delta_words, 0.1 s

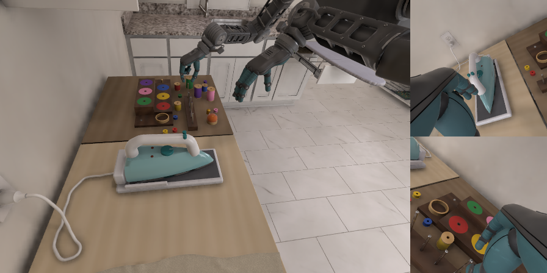R -52 445 863, -10 99 -4, -94 -10 -33, 14, tips 15 27 125, 16 68 126, 6 43 74, -10 40 66. L 165 313 554, 0 100 0, 91 0 41, 96, tips 15 12 123, 21 -106 124, 4 -106 125, -13 -107 122. Base. Camera 567, 4 68 73, 100 -6 0

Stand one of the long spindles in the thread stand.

R right 1 down 13 away 1 close 6t500505500i500495500m500500500r500500500 L right 0 B500500500
